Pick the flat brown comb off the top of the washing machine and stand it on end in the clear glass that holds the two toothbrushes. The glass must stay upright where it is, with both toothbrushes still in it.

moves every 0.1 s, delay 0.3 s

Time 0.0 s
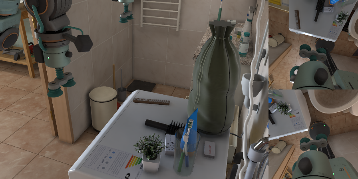C530 R460568369501600500463500407040e402494327 L492555466499600500463500407040e432485427

hold
L505503503500497500500
L513509509499492500500
L521515515499487499500
L526521518499484499500
L527525518499482499500
L525526517499481499500
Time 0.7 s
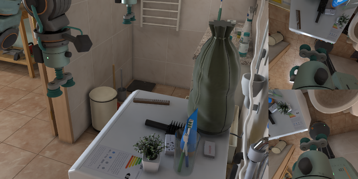C530 R459568369501600500463500407040e402494327 L497558470499600499474499404040e437487432

L522526515499481498500
L521525514499481498500
L520525513499481498500
L519527512498481499500
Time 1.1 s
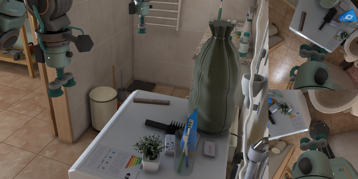C530 R460568369501600500463500407040e402494327 L508570477501600498501498400040e446492442

L518527512498481499500
L518527512499481498500
L517527511499482498500
L516527511499481499500
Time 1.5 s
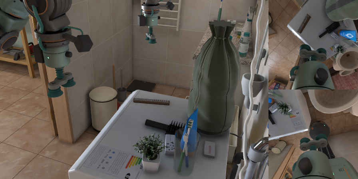C530 R460568369501600500463500407040e402494327 L516581483502600496530495405040e454499451

L516527511499481499500
L516528510499482498500
L515529510499481498500
L515529510499481499500
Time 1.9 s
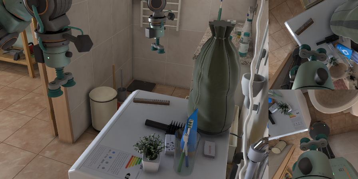C530 R460568369501600500463500407040e402494327 L524593488505600496556494417040e459506458

L515530509499481499500
L514531509499481498500
L513531509499482498500
L513533509498482499500
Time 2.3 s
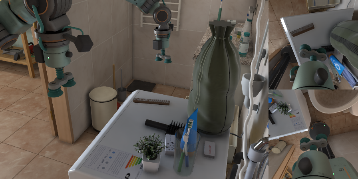C530 R460568369501600500463500407040e402494327 L531607492507600496577492437040e465516465

L513535509498481499500
L512536508499481498500
L511536507499482498500
L510534506499484499500
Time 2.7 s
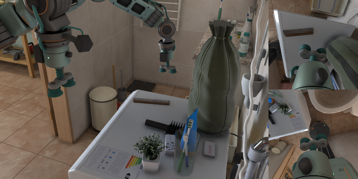C530 R460568369501600500463500407040e402494327 L536621497509600496592490461040e469528472

L507530504500489499500
L505525502500495499500
L502516501
hold
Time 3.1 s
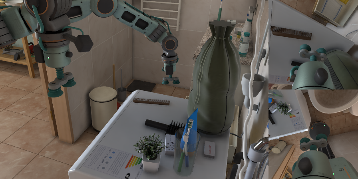C530 R460568369501600500463500407040e402494327 L541636500511599498598489484040e472542475

hold
hold
hold
L501515500500500500460
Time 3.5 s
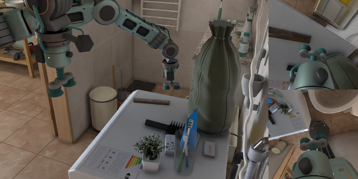C530 R460568369501600500463500407040e402494327 L541641500512599498598488485040e472546476

L501529501
L501534502
L501531501
L500524501
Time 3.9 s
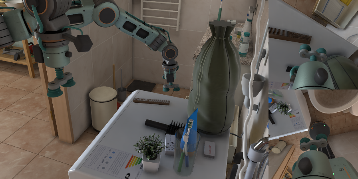C530 R460568369501600500463500407040e402494327 L541647500511599498598488485040e473552477

L499516500
L499510500
L500507500
L500504500
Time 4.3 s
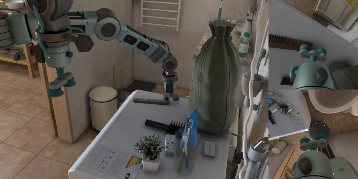C530 R460568369501600500463500407040e402494327 L541658500511599498598489485000e472562478

L500503500
hold
hold
hold
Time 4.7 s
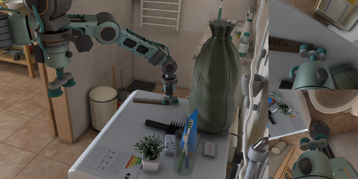C530 R460568369501600500463500407040e402494327 L541660500510599498598490485000e472565478

L500491498499501497500
L499480496499501495500e502470493
L497469492498501493500
L494462487497501492500
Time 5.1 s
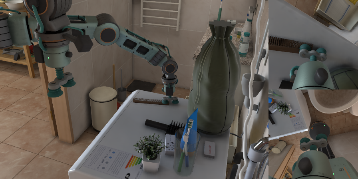C530 R460568369501600500463500407040e402494327 L541659500510600498598490484000e472563478

L490458483497501491500
L489456478497502490500
L489457475496502490500
L488458474496502490500
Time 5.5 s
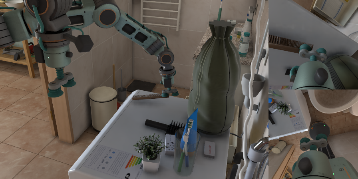C530 R460568369501600500463500407040e402494327 L539643495520598495596479483000e472542473

L488459472496503489500
L488460471496503489500e481458487
L488462469496502488500
L487462468496502488500
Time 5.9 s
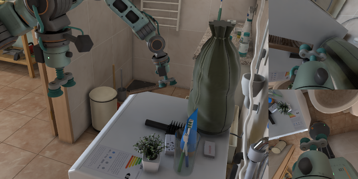C530 R460568369501600500463500407040e402494327 L533624483534593489592465481000e465519468

L487463468495503488500
L488463468495503488500
L488464466495503487500
L488465465495503487500
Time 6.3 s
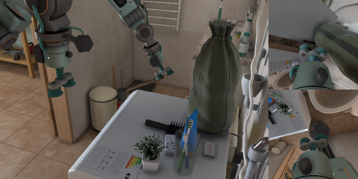C530 R460568369501600500463500407040e402494327 L528607469548586482584449481000e456502462

L488466464495503486500
L489467463495503486500e477480490
L490467462494503485500e479483490
L491468461494503485500
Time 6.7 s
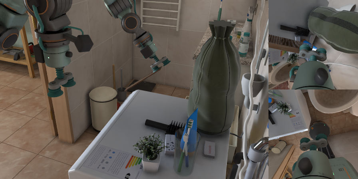C530 R460568369501600500463500407040e402494327 L522592454562575475572434481000e444490458

L492470460494503484500
L494472458493504483500
L497474457493504483500
L500477457493504482500
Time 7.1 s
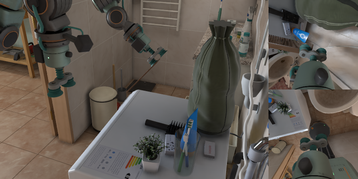C530 R460568369501600500463500407040e402494327 L518578437574558467556419484000e435483452

L505482458493504482500
L510487459493504482500e519512489
L516493463493504481500e529520491
L520499467493504481500
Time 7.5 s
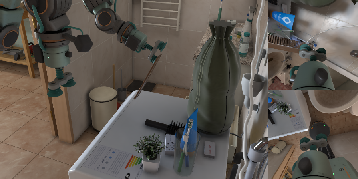C530 R459568369501600500463500407040e402494327 L518568418583535458534407489000e434483448

L524505474493503483500
L526509481494503485500
L523509488495502489500
L518508492497502492500
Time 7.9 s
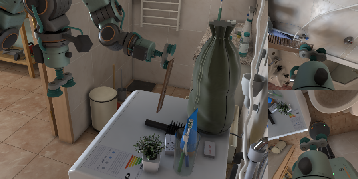C530 R460568369501600500463500407040e402494327 L526567404587510451510401497000e447493444

L510504496498501495500
hold
L500499499499500498500
hold
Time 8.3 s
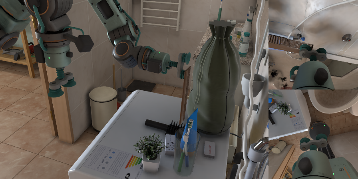C530 R460568369501600500463500407040e402494327 L534570400586499449499400501000e457503443

L500500500499500498500
L501503500499499499500
L502507500500498500500
L502517500
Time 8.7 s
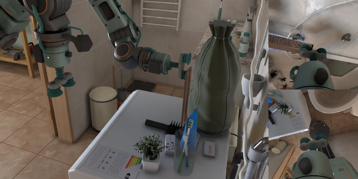C530 R460568369501600500463500407040e402494327 L534570400586498449498400501000e458504443

L501526499499499499500e515520490
L500527500e515522487
L500524500
L500527500
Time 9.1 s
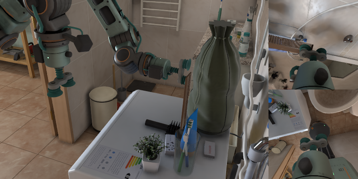C530 R459568369501600500463500407040e402494327 L535578400587500450500400500000e461509441

L500532499
L501536499
L502539498
L503538498
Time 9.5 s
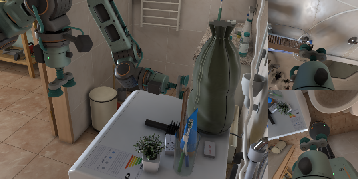C530 R460568369501600500463500407040e402494327 L534590400587500451500400500000e467520437

L502536498e510534490
L501530499e507528492
L500524499e505523494
L500518499e504519497
